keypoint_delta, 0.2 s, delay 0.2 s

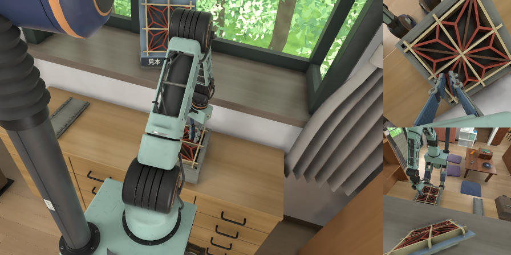R 107 816 789, 1 100 0, -80 0 60, 14. Base. Camera 934, 8 69 72, 99 -12 0

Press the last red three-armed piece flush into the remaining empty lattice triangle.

R500482500504500497497500503 B500500500
